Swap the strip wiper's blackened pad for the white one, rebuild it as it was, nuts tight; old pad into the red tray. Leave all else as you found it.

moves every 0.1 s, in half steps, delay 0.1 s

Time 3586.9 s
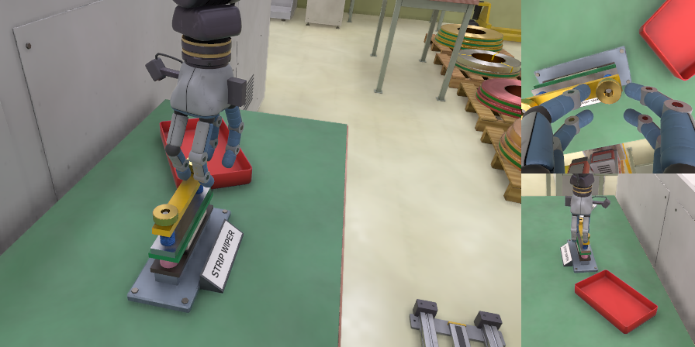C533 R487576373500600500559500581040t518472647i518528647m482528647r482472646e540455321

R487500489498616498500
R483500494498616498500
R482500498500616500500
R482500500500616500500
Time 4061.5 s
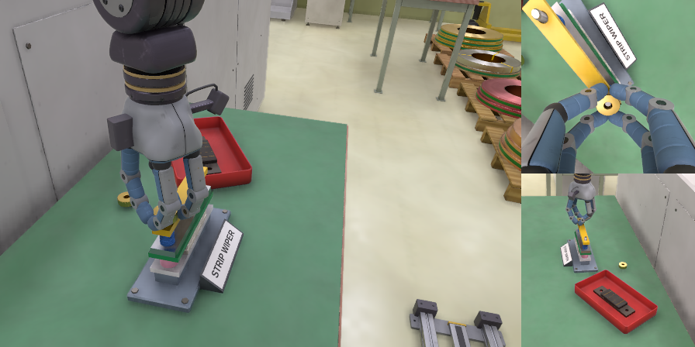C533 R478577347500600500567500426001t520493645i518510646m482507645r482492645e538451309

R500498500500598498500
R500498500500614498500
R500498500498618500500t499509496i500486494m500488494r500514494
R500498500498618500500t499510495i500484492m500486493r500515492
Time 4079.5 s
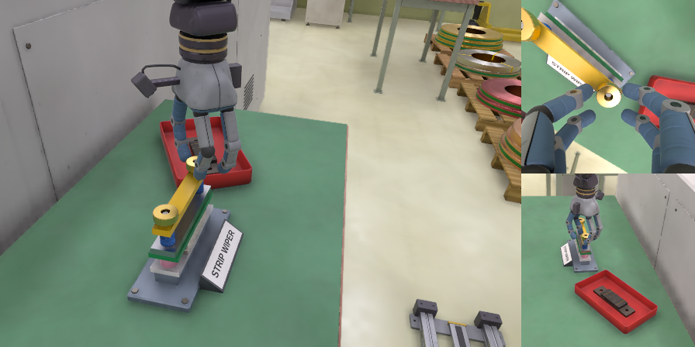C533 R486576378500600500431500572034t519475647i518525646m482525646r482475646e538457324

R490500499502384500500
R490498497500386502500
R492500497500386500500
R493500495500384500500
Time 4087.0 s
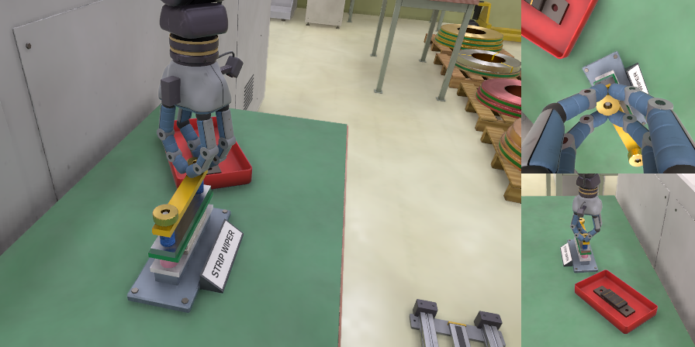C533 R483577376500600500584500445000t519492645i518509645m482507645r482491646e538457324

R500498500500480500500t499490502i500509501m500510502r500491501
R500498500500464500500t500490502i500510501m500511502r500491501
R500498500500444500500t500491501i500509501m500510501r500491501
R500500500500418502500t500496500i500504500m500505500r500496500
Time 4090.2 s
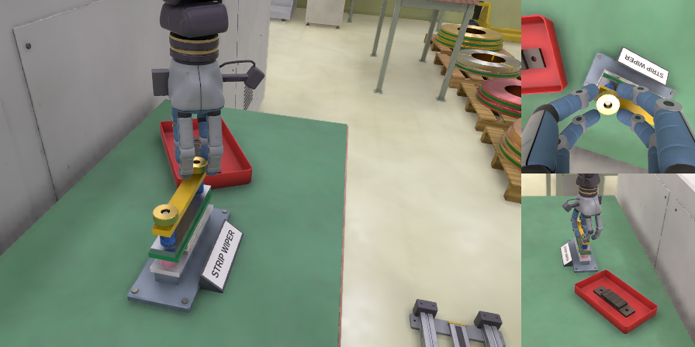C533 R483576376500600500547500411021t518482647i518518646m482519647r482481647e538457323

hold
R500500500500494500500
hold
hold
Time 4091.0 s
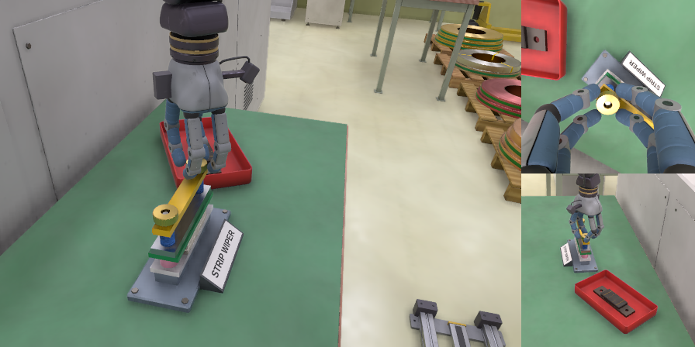C533 R483576376500600500545500411013t518486647i518515646m482515647r482485647e538457323

R500500500500586500500t500505500i500495500m500494500r500505500
R500500500500602500500t500505500i500495500m500494500r500505500
R500500500498612500500t500501500i500495500m500499500r500505500
R500500500498614500500t500502499i500498499m500497498r500502499
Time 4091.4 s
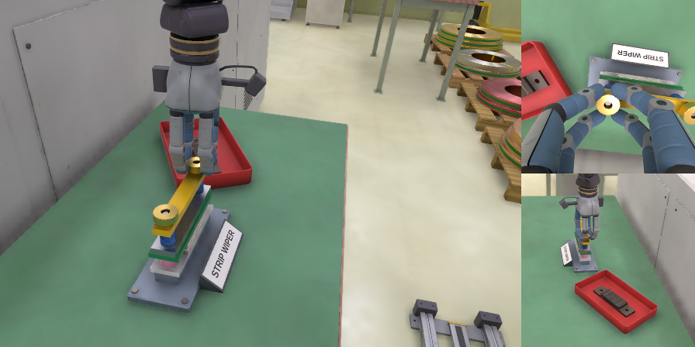C533 R483576376500600500479500402005t519489647i518510647m482511648r482490647e538456323

R500500500498614498500t500505497i500494497m500492496r500506497
R500500500500614498500t500507497i500493496m500490495r500508496
R500500500500614500500m500491497
R500498500500614500500
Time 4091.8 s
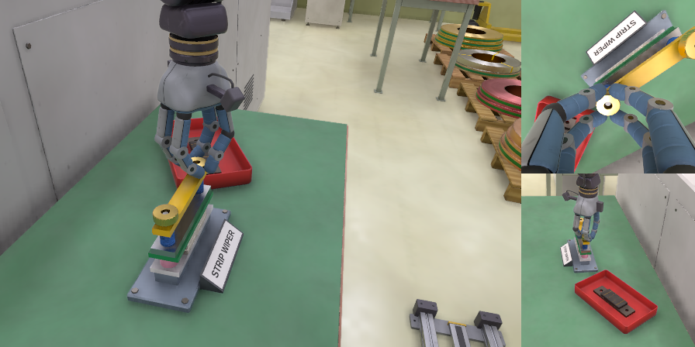C533 R483577376500600500416500446001t519491646i518509646m482509646r482491646e538457323

R500498500498614500500
R500500500498614500500
R500500500498614500500
R500500500500614500500
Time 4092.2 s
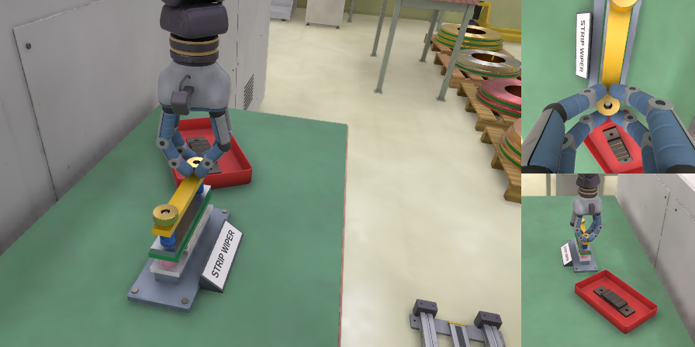C533 R483577376500600500403500523001t519491646i518509645m482509646r482491646e538457324

R500498500500614500500
R500498500498614500500
R500500500498614500500
R500500500498614500500
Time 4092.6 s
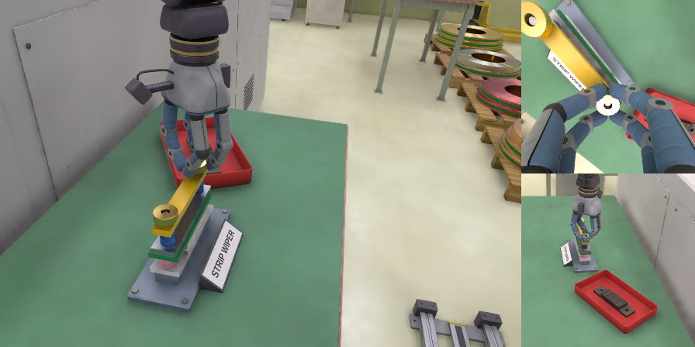C533 R483577376500600500449500586001t519491646i518509645m482509646r482491646e538457324

R500498500500614500500
R500498500500614500500
R500500500500614498500
R500500500498614500500
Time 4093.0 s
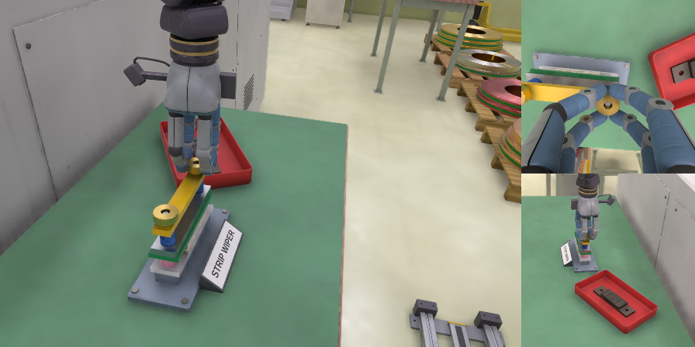C533 R483577376500600500525500597001t519491646i518509645m482509646r482491646e537457323

R500498500498614500500
R500498500500614500500
R500500500500614500500
R500500500500614500500
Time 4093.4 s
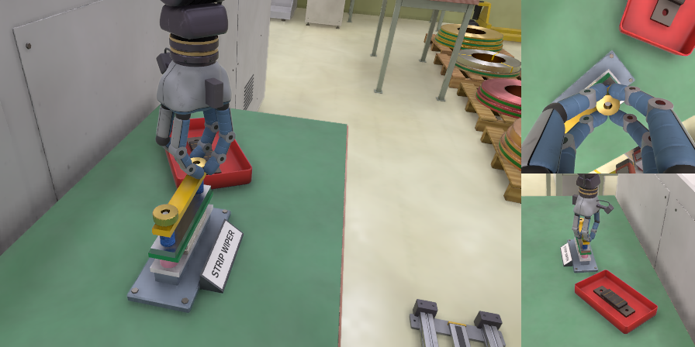C533 R483577376500600500587500550001t519491646i518509645m482509646r482491646e537457324

R500498500498614500500
R500498500498614500500
R500500500500614500500
R500500500500606498500
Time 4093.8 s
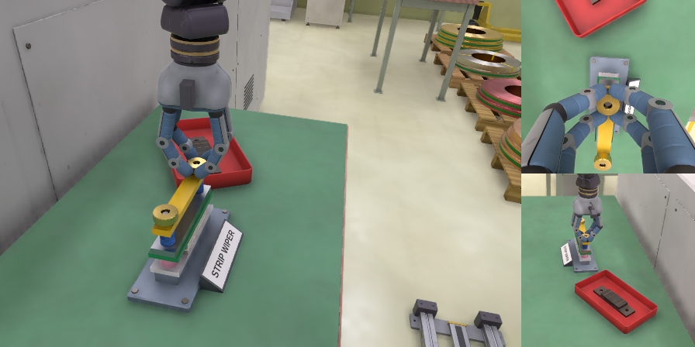C533 R483577376500600500596500472001t519491646i518509645m482509646r482491646e538457324

R500498500500570498500
R500498500500530500500
Rt499503499i500497499m500495498r500504498
hold
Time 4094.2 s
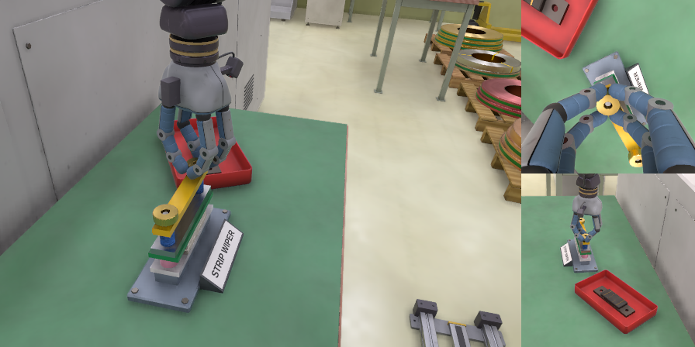C533 R483577376500600500583500444002t519491646i518509646m482509646r482491646e538457323

hold
R500500500500498500500t500500499i500499499m500498498r500501499
R500500500500494500500t500495500i500505500m500504499r500496500
R500500500500488500500t500491500i500508500m500509500r500492500
R500498500500480500500t500491501i500509501m500509501r500492501
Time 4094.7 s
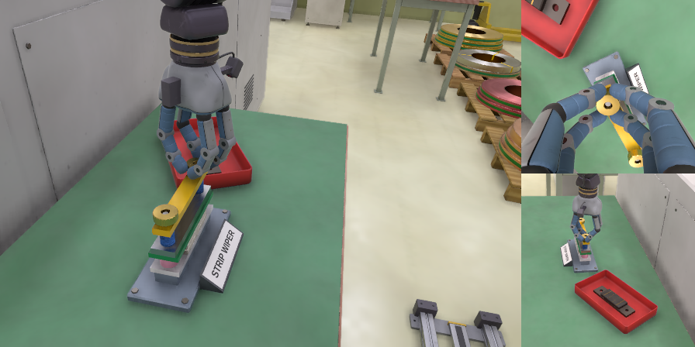C533 R483577376500600500584500446006t519489646i518511646m482511646r482489646e538457324

R500498500500464500500m500508501r500493501
R500500500500444500500i500503501m500503501r500497501
R500502500500418500500m500501500r500499500
R500502500500398500500t500501500
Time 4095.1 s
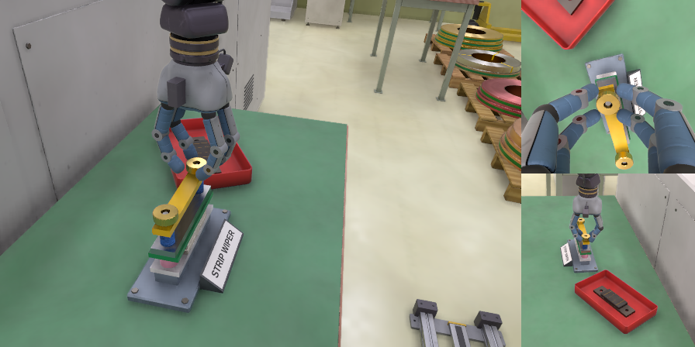C533 R483577376500600500595500467021t519481647i518518646m482519647r482482647e538457323

R500500500502390500500t500501500
R500500500502386502500
R500498500500386502500
R500500500500386500500
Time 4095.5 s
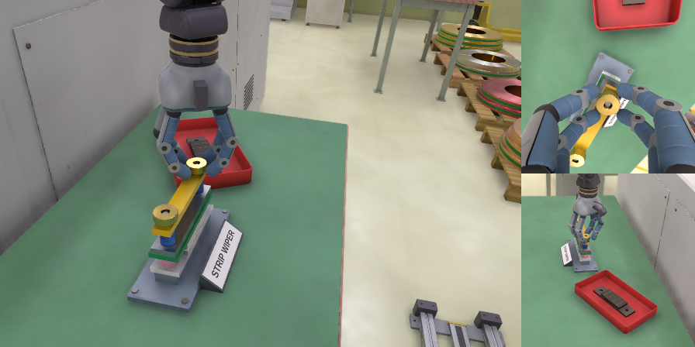C533 R483577376500600500592500540021t519482647i518519647m482519647r482482647e538457323

R500500500500386500500
R500500500502386500500
R500500500502386500500
R500500500500386500500
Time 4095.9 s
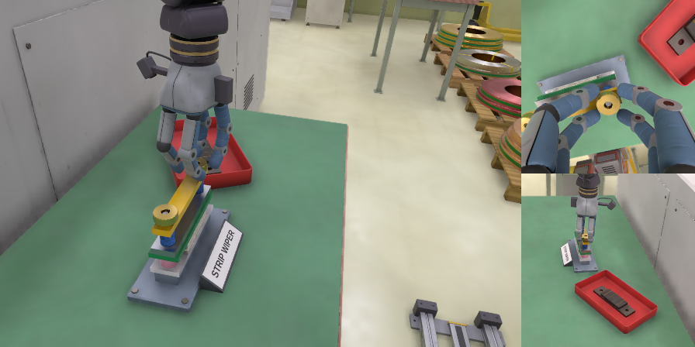C533 R483577376500600500535500594020t519482647i518519647m482519647r482482647e538457324

R500500500500386500500
R500500500500386502500
R500500500500386502500
R500500500500386500500
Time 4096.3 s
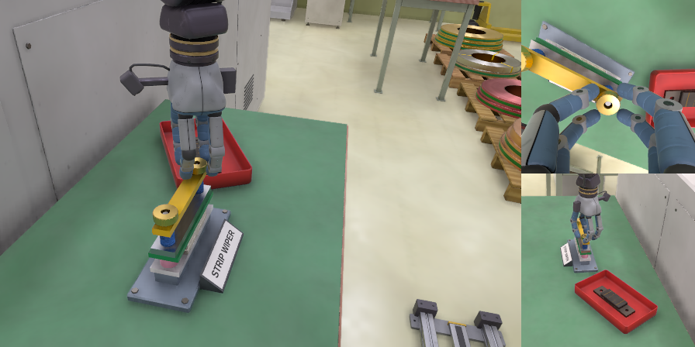C533 R483577376500600500449500586020t519482647i518519647m482519647r482482647e538457324

R500500500502386500500
R500500500502386500500
R500500500502386500500
R500500500500384500500
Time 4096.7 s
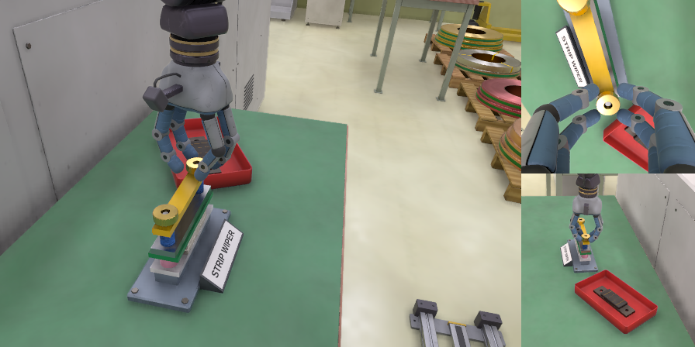C533 R483577376500600500403500523020t519482647i518519647m482519647r482482647e538457323

R500500500500384500500
R500500500500386500500
R500500500502386500500
R500500500500386500500
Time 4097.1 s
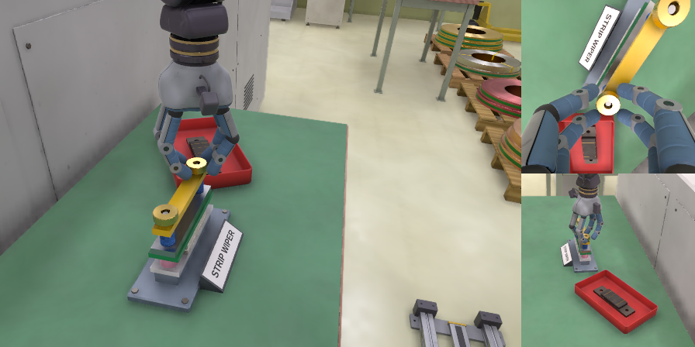C533 R483577376500600500411500454020t519482647i518519647m482519647r482482647e538457324

R500500500500386500500
R500500500500386500500
R500500500502386502500
R500500500502386502500
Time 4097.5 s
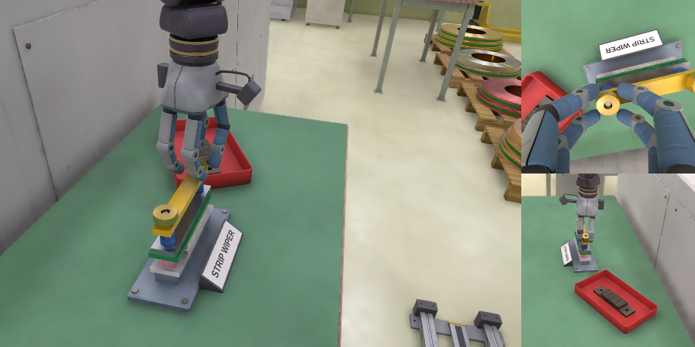C533 R483577376500600500480500402020t519482647i518519647m482519647r482482647e538457324

R500500500500386500500
R500500500500394500500
R500500500500430500500
hold
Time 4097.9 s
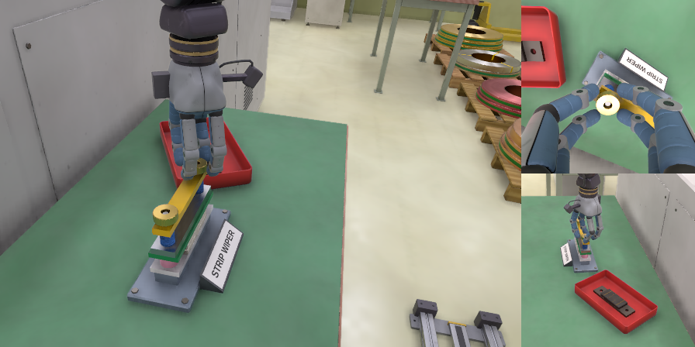C533 R483577376500600500553500415020t519482647i518519647m482519647r482482647e538457324

R500500500500494500500
hold
hold
Rt500502500i500498500m500498500r500502500
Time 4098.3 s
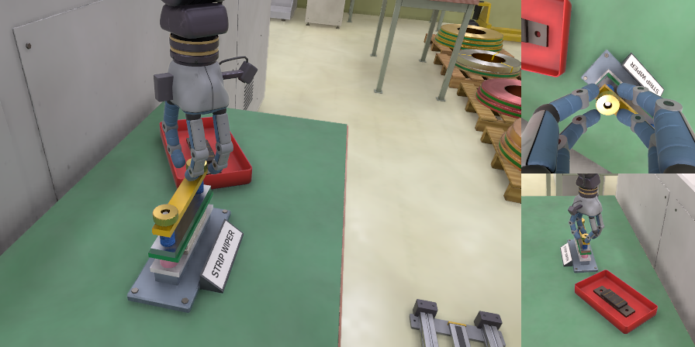C533 R483577376500600500558500418020t519483647i518518647m482518647r482482647e538457324

Rt500505500i500495500m500495500r500505500
Rt500505500i500495500
Rt500505500i500494500m500495500r500505500
Rt500505500i500494500m500495500r500505500
Rt500505500i500494500m500495500r500505500
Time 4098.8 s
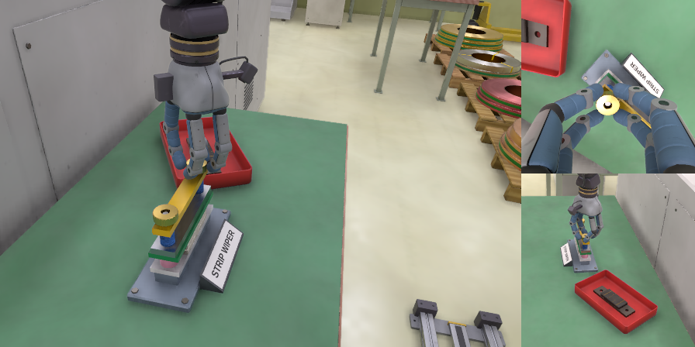C533 R483577376500600500558500418009t519488647i518513647m482513647r482487647e538457324

Rt500506500i500494500m500495500r500505500
Rt500506500i500499500m500500499r500500499
Rt500504498i500494497m500494497r500506497
Rt499508495i500487493m500487494r500513494
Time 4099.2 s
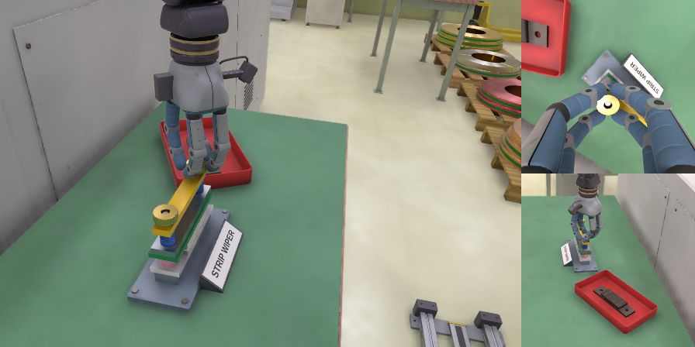C533 R483577376500600500558500418002t519492648i518511648m482512647r482488647e538457324

Rt499511493i500481491m500481492r500519492
hold
R500498500500504500500i500483492r500517492
R500498500500520500500
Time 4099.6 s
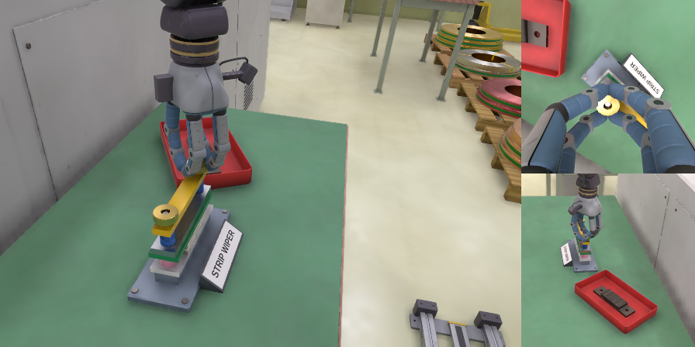C533 R483577376500600500557500418000t519494646i518508646m482507645r482491646e537457324

R500498500500542500500
R500498500500574500500
R500498500500600500500
R500498500500614500500
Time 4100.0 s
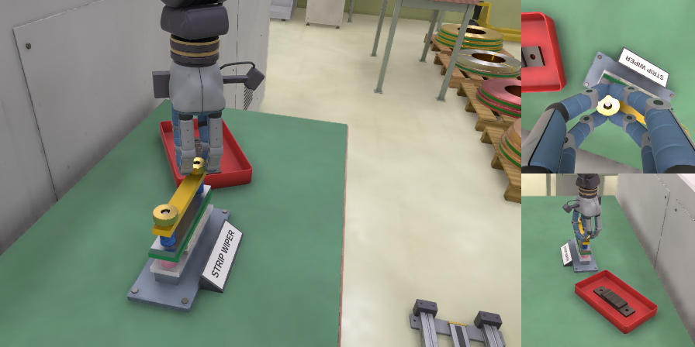C533 R483577376500600500514500401000t519494646i518508646m482507646r482491646e538457324

R500498500498618498500t499511494i500482491m500483492r500518491
R500498500498620498500m500483491
R500498500500620500500
R500498500500618500500
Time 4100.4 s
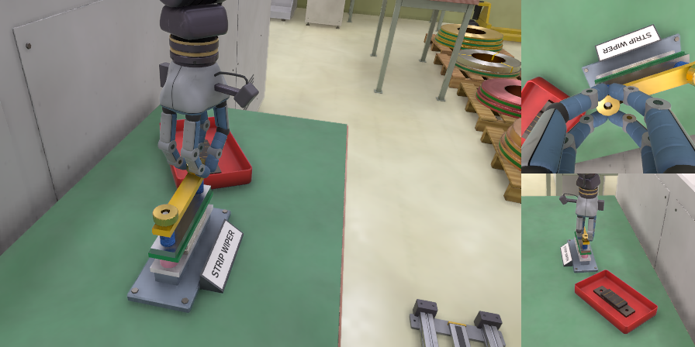C533 R483577376500600500436500423000t519494646i518507646m482507645r482492646e537457324

R500498500498618500500
R500498500498618500500
R500498500500618500500
R500498500498618498500
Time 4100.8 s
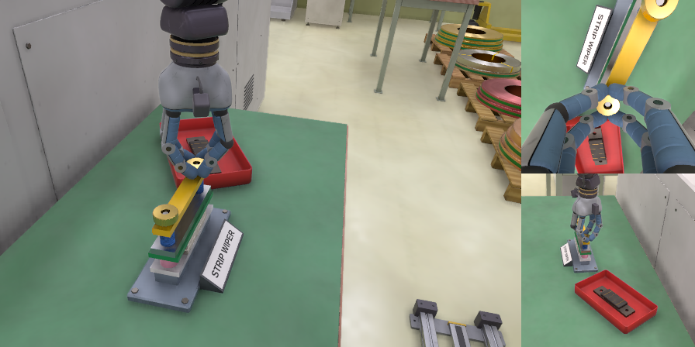C533 R483577376500600500400500495000t519494646i518507646m482507645r482492646e538457323

R500498500498620500500
R500498500498620500500
R500498500500618500500
R500498500498618500500
